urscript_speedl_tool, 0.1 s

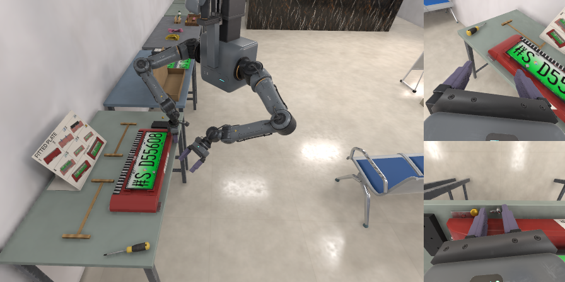R -241 1075 1258, 0 100 0, 16 0 -99, 34. L -122 904 859, -67 53 -52, -62 -1 79, 94. Base. Camera 1100, 1 66 76, 100 -1 0

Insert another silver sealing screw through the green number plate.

speedl(in_tool([0.003, 0.001, 0.050, 0.00, 0.00, 0.00]), a=5) # right
rq_move(163) # right
speedl(in_tool([0.000, 0.000, 0.000, 0.00, 0.00, 0.00]), a=5) # left
rq_move(0) # left
set_base([0.000, 0.000, 0.00])
